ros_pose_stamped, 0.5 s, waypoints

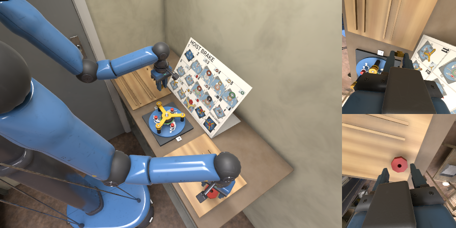R 434 -435 65, 0 0 -100, 39 -92 0, 60. L 518 106 92, -1 7 -100, 99 13 0, 25. Base. Camera 210 -524 790, 30 52 -80, 86 -51 -1
right_pose: {position: {x: 0.4342, y: -0.4348, z: 0.0652}, orientation: {x: -0.981, y: -0.196, z: 0.000, w: 0.002}}
right_gripper: {position: 0.0605}
left_pose: {position: {x: 0.5183, y: 0.1056, z: 0.0924}, orientation: {x: -0.658, y: -0.752, z: -0.024, w: 0.026}}
left_gripper: {position: 0.0252}
base: {forward: 0.0000, left: 0.0000, turn_left: 0.000}

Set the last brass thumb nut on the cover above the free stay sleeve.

right_pose: {position: {x: 0.4341, y: -0.4342, z: 0.0656}, orientation: {x: -0.981, y: -0.196, z: 0.000, w: 0.002}}
left_pose: {position: {x: 0.5157, y: 0.1310, z: 0.0907}, orientation: {x: -0.624, y: -0.713, z: 0.211, w: -0.239}}
left_gripper: {position: 0.0193}
base: {forward: 0.0000, left: -0.0003, turn_left: -0.001}
